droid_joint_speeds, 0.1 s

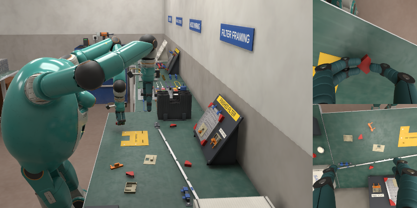R joints 104 72 -66 100 -72 103 144, 448 -236 322, 0 0 -100, 0 100 0, 126, tips 0 -75 146, 12 74 147, -12 74 147. L joints 112 69 -131 135 -104 53 -167, 291 270 39, -5 13 -99, -31 94 14, 17, tips 0 18 129, 12 -16 130, -12 -17 131. Torso joints 474. Base. Camera 410 -1377 676, 6 95 -30, 100 -6 0

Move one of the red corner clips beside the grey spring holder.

[0.09, 0.05, 0.05, 0.05, 0.03, 0.05, 0.05, 0.00, 0.000, 0.000, 0.000, 0.000, 0.000, 0.000, 0.000, 0.000, 0.000, 0.02, 0.22, 0.12, -0.18, 0.42, 0.02, 0.94, 0.98, 0.000, 0.000, 0.000, 0.000, 0.000, 0.000, 0.000, 0.000, 0.000, -0.018, 0.000, 0.000, 0.00]
